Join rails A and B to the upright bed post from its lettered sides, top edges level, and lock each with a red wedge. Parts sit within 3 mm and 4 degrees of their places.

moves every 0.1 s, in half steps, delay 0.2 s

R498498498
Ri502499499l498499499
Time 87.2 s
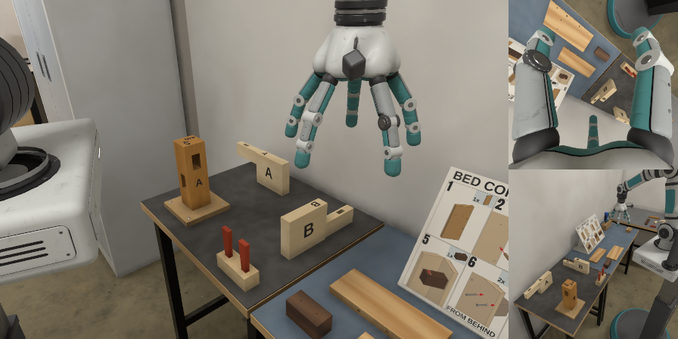C526 R534549367500600500465500594158t500410647i585472647m553573647r447573647l415472647e447437348

Ri510497495l490497495
Ri519494489l481494489
Ri518494489l482494489
Ri516495489l484495489
Ri512496491l488496491
Ri507498494l493498494
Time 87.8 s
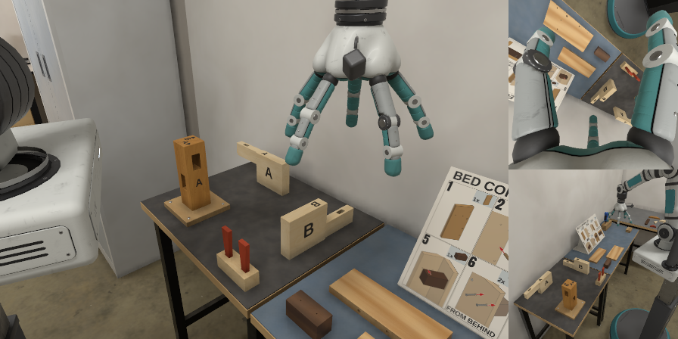C526 R534549367500600500465500594158t500410647i605466636m553573647r447573647l395466636e447437348

Ri504499496l496499496
hold
B500504500
B501513500
B502525500
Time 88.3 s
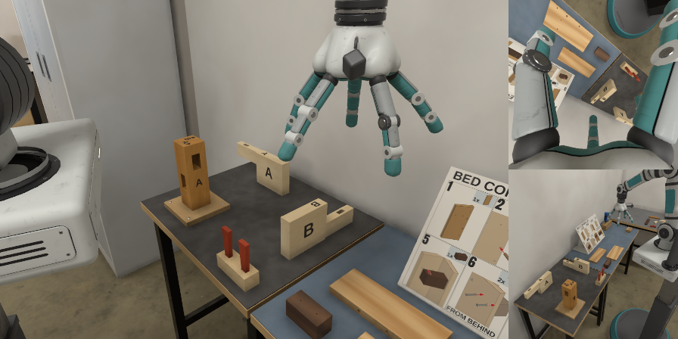C526 R534549367500600500465500594158t500410647i612464629m553573647r447573647l388464629e447437348

B502537499
B502546499
B503553499
B504557499
B504557499
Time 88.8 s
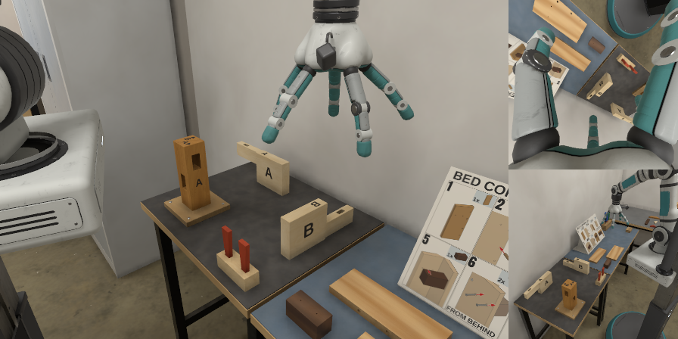C526 R528549384500600500465500594158t500410647i613464629m553573647r447573647l387464629e442437363

B503554500
B502550500
B502542499
B502532499
B501521500
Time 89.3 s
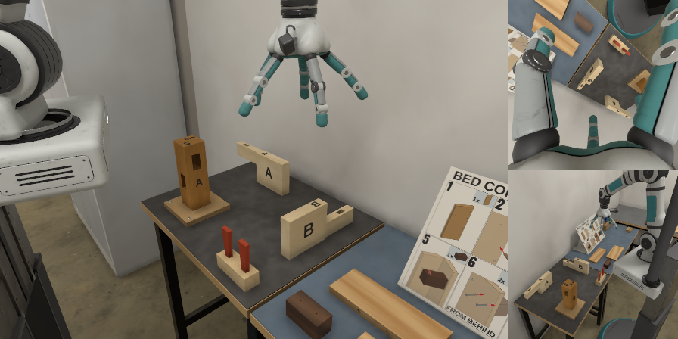C526 R519549413500600500465500594158t500410647i613464629m553573647r447573647l387464629e433437392

B500509500
hold
hold
hold
hold
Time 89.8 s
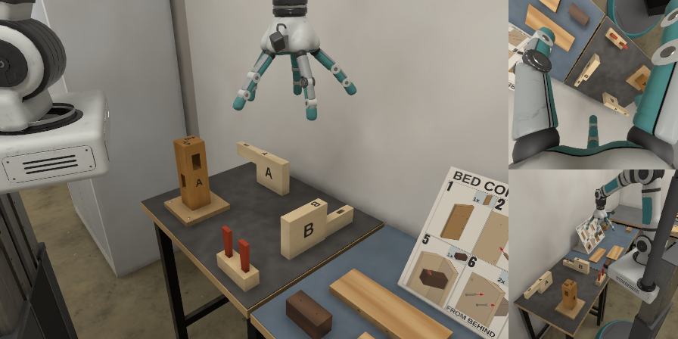C526 R517549419500600500465500594158t500410647i613464629m553573647r447573647l387464629e430437402

hold
hold
hold
hold
R497508514500506500500t500503500m498498500r502498500
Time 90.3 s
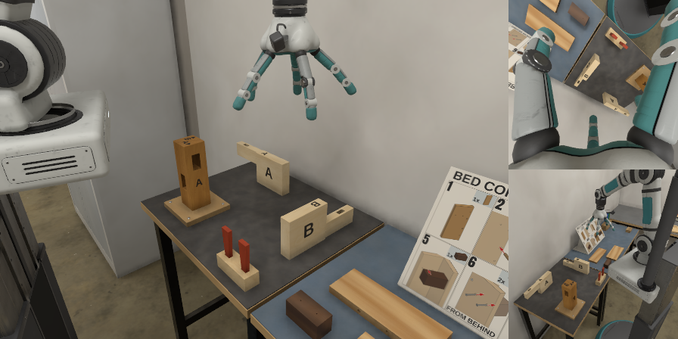C526 R517549420500600500465500594158t500410647i613464629m553573647r447573647l387464629e430437402

R497520534500510500500t500507500m496495500r504495500
R495530552500514500500t500510500m495492500r505492500
R493536566500520500500t500510500m494491500r506491500
R493542576500524500500t500509500m494491500r506491500
R492548582502526498500t500507500m494492500r506492500
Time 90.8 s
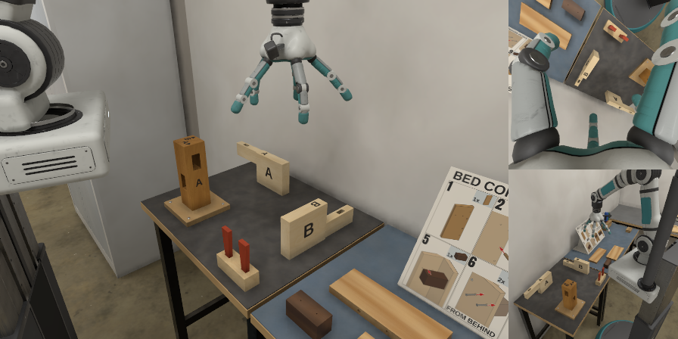C526 R516554429500600499474500597147t500419647i613464629m548566647r452566647l387464629e433438404

R491550586502526498500t500505500m494491500r506491500
R491548586500526500500t500505500m493491500r507491500
R493548587500526500500t500506500m493491500r507491500
R493548585502526498500t500507500m493491500r507491500
R491548584502526498500t500508500m494491500r506491500
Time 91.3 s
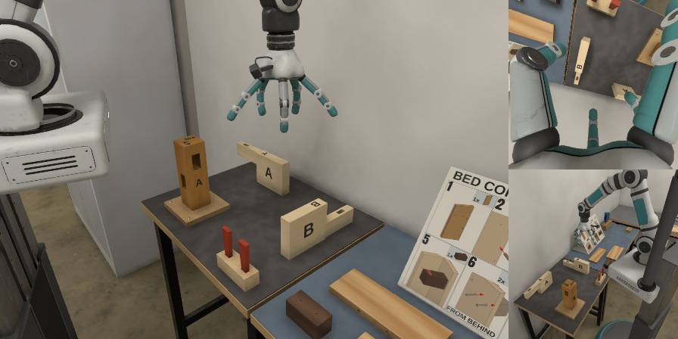C526 R514570456500600499501501600116t500430647i613464629m538552647r462552647l387464629e444444417

R491548584502526500500t500508500m493491500r507491500
R493548585502524500500t500508500m493491500r507491500
R493548585502524498500t500508500m494492500r506492500
R491548584502526498500t500509500m497496500r503496500
R491548584502526500500t500510500m498497500r502497500
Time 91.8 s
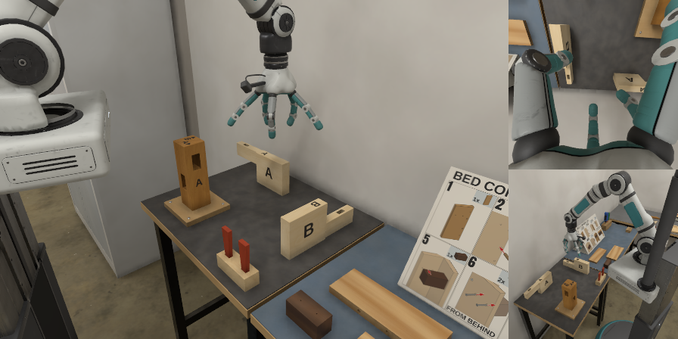C526 R513582478500600499523501597089t500441647i613464629m529540647r471540647l387464629e451452429

R493548585502526500500t500510500
R493548585502526498500t500504499i500500501m497495499r503495499l500500501
R493548585502526498500t500512496i498500502m492489496r508489496l502500502
R493548587502526500500t500503500i500500501m500500499r500500499l500500501
R491548586500526500500t500501501m502503501r498503501
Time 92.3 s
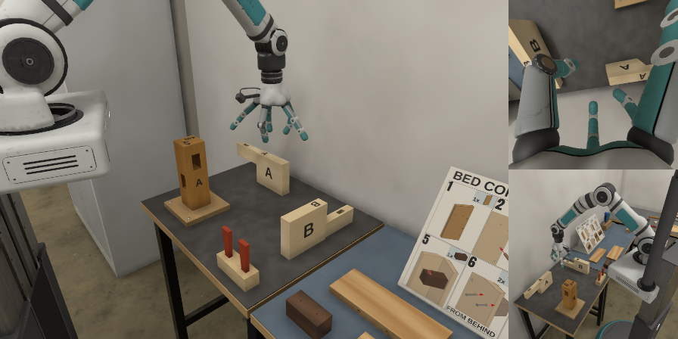C526 R511598505500600500550500587068t500455646i613463629m524533646r476533646l387463629e457470448

R491548584500526498500
R493548585502526498500r498503501
R494546583502524498500
R492542572502522500500
R495534560502518500500
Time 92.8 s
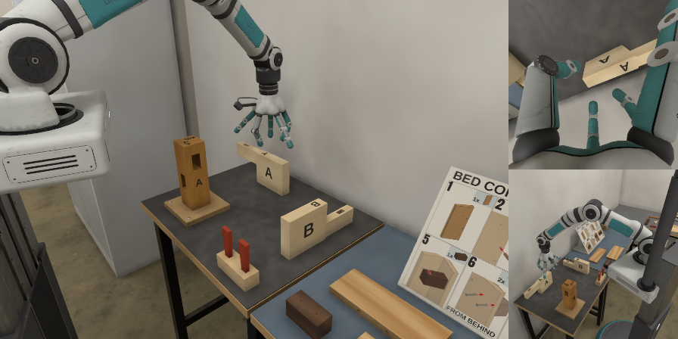C526 R509611527500600499568501573071t500456647i613463629m526535647r474535647l387463629e458486460

R496526546502514498500
R497518532502510498500
R497508516502506500500
hold
hold
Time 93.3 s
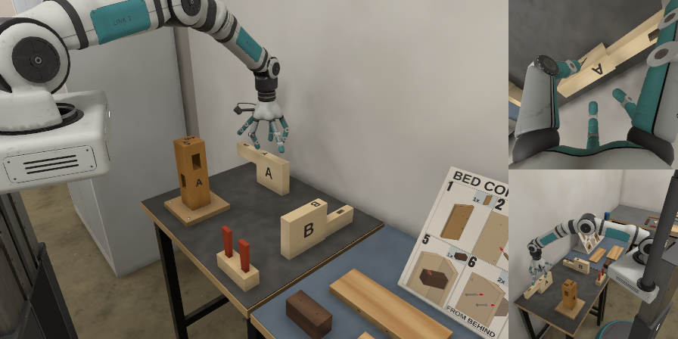C526 R508619541500600500578500563072t500456647i613463629m526535647r474536647l387463629e457505468

hold
hold
hold
R499494496
hold
hold
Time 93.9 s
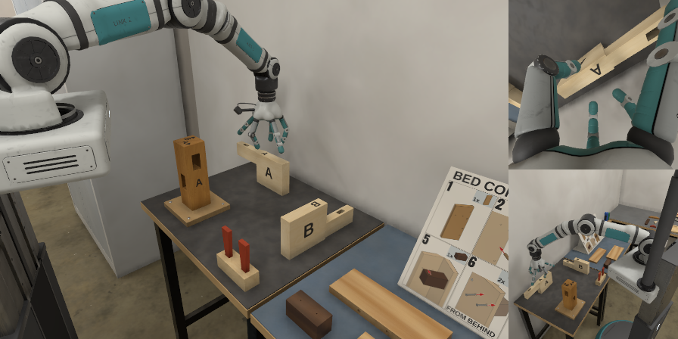C526 R508619542499600500578500562072t500456647i613463629m526535647r474536647l387463629e457506468

hold
R497514495t500504500m498497500r502497500
R495532493500500498500t500505500m497495500r503496500
R497548495t500505500r503496500
R497556497t500505500m497495500r503496500
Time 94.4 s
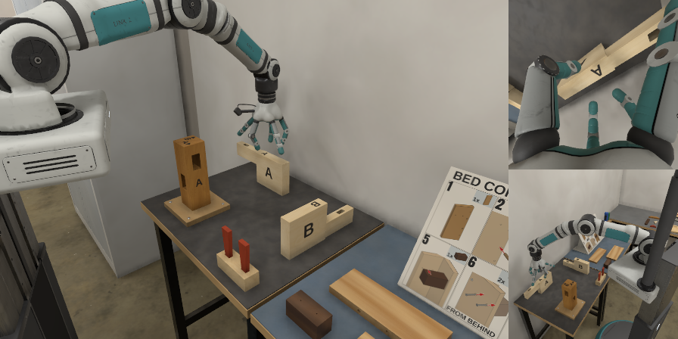C526 R508622541500600500578500562069t500458647i613463629m525534647r475535647l387463629e457506468

R497556495t500505500m496496500r503496500
R499544496t500505500m496496500r503496500
R499530496t500505500m496495500r503496500
R498518498t500505500m497495500r503496500
R498506498t500505500m497495500r503496500
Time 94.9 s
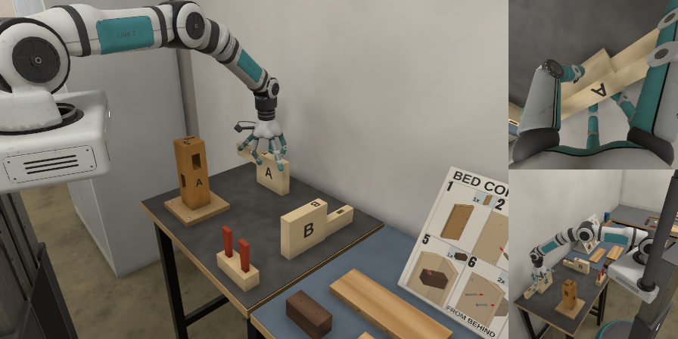C526 R507636541500600500578500562053t500466647i613463629m520528647r479529647l387463629e458517470

Rt500505500m497495500r503496500
Rt500505500m496495500r503496500
Rt500505500m499499499r503496500
Rt500505500m500500499r503496500
Rt500501500r502498500
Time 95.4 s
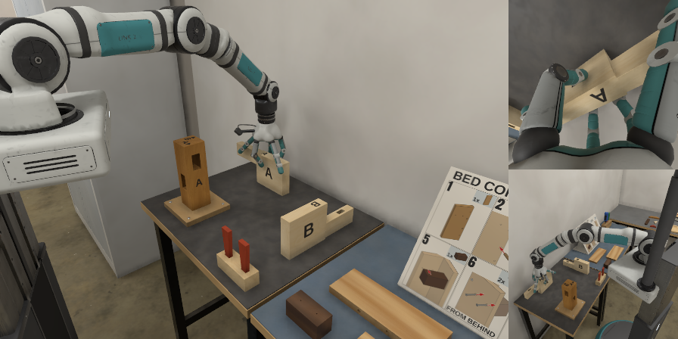C526 R507638541500600500578500562039t500474647i613463629m516522648r483523647l387463629e458520470

Rt500511494i498501502m492488495r506491495l502501502
Rt500522487i495502504m486480489r512482489l505502504
Rt500530480i494502505m482474483r516476483l506502505
Ri494502505m485476484l506502505
Ri494502505r512478486l506502505
R498494498i494502505m489476485r510478486l506502505
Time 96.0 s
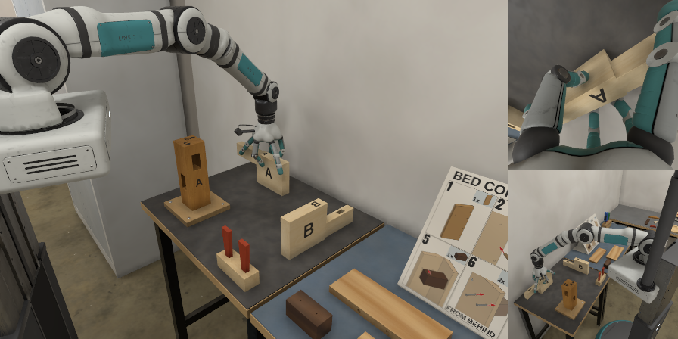C526 R507638541500600500578500562031t500477646i608465633m511520646r488520645l392465633e458520470

R498482498i494502504l506502504
R499468496i494502504m490475485r510477486l506502504
R497454485i493502504r509477486l507502504
R495448466t500529480i493502504m491475485l507502504
R491456439i493502504l507502504
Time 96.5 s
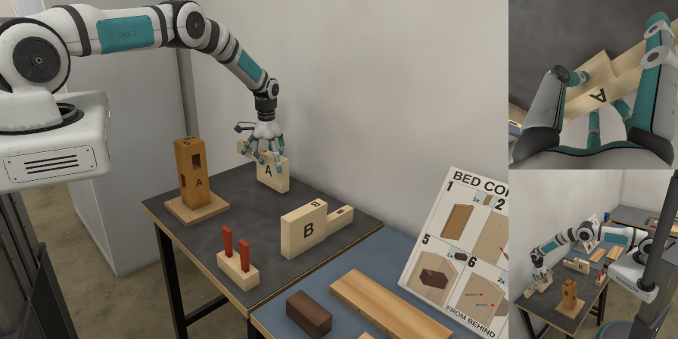C526 R507634540500600500578500562030t500477646i599468640m511520646r489520645l401468640e458517469

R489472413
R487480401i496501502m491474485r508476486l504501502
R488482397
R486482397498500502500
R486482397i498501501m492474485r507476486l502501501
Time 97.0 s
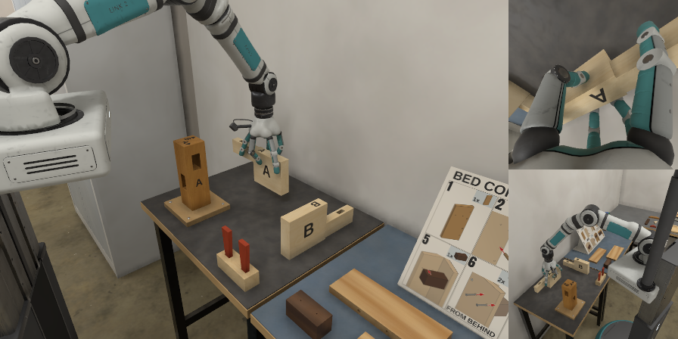C526 R505626517501600501578499562030t500477646i591471645m511520646r489520645l409470644e459490461

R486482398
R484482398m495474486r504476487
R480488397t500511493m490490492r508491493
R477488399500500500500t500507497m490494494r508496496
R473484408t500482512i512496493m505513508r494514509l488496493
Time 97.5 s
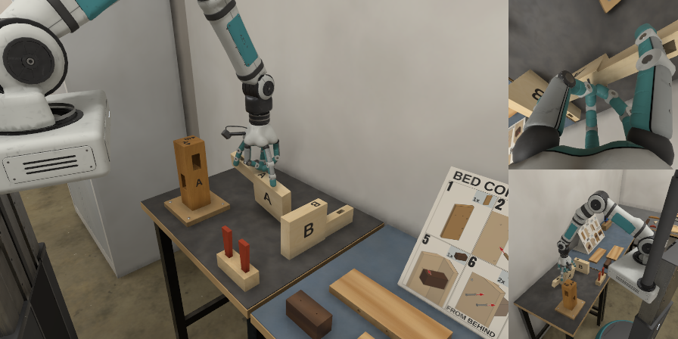C526 R501622492500600500578500562000t500496634i589471645m508503638r492504637l410471645e460477451

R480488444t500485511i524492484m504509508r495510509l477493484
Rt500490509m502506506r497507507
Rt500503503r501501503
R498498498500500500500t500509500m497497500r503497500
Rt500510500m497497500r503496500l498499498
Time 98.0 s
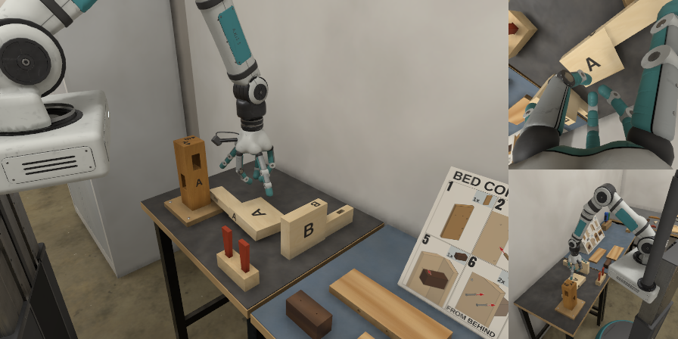C526 R497620477500600500578500562019t500483647i610464632m510513646r489514646l391465632e460468443

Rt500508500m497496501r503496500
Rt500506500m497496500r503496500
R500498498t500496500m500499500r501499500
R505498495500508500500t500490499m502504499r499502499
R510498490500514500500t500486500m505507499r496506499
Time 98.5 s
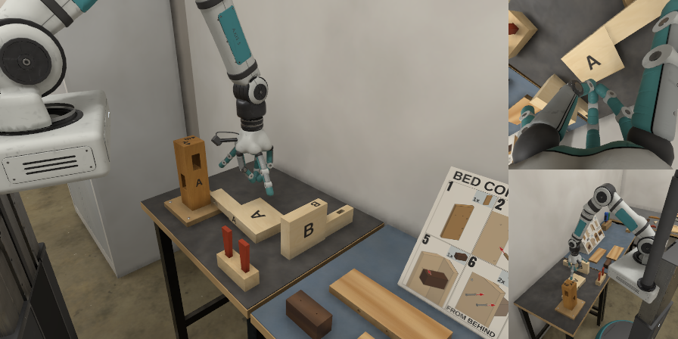C526 R497620476500600500578499562003t500495647i611464631m507509647r492510647l388463629e460468443

R517498487500522500500t500487500m506509500r495508500
R521498486500528500500t500488500m507510500r493510500
R524498483500532500500t500489500m507510501r493510501
R527496481500534500500t500489500m507510501r493510501
R529496482500534500500t500489500m507510500r493510500
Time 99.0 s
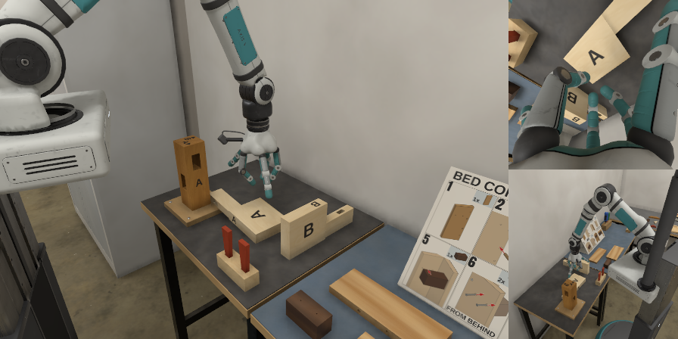C526 R502620474500600500589500546030t500476647i611464631m513518646r487518646l388463629e462469442

R527496481500536500500t500488500m507510500r493510500
R527498481500536500500t500488500m507510500r493510500
R529498482500534498500t500488500m507510500r493510500
R529498480500536498500t500489500m507510500r493510500
R527496481500536500500t500491500m506508500r494508500
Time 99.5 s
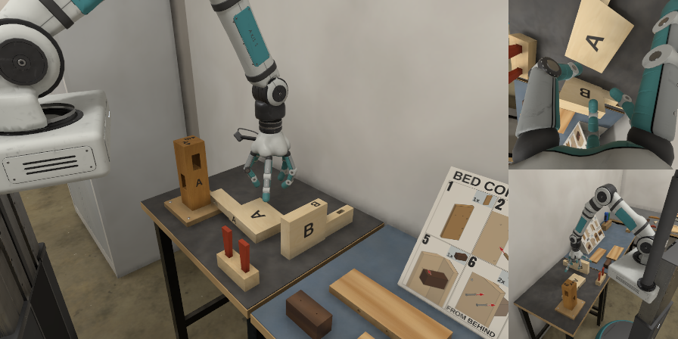C526 R510620470500600500599500514065t500459647i611464631m523532647r477532647l388463629e465470439

R527496481500536500500
R527496481500536500500
R529496482500534500500
R529498482500534500500
R527498481500536500500
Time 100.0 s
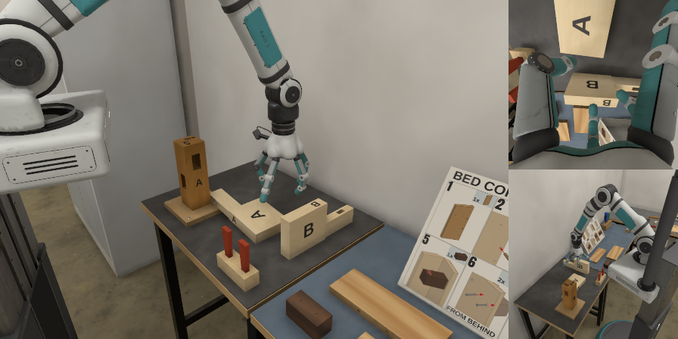C526 R518619465500600500598500479087t500448647i611464631m530541647r470541647l388463629e469472435

R527498481500536500500
R529496480500534498500
R529496482500534498500
R527498481500536500500
R527498481500534500500
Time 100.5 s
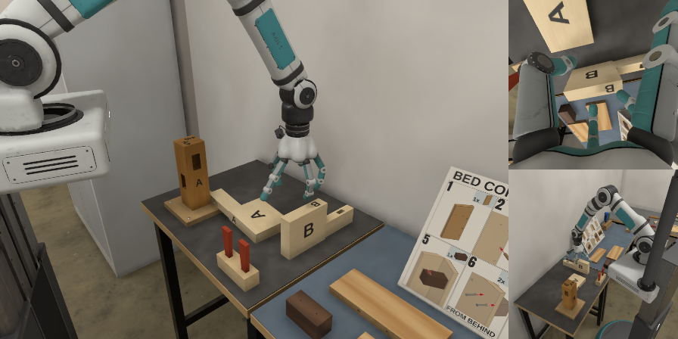C526 R526619461500600500585500448087t500448647i611464631m530542647r470542647l388463629e472474432

R522498482500530500500
R520496486500526500500
R515496489500520500500
R510498490500514498500
R506498493500508498500
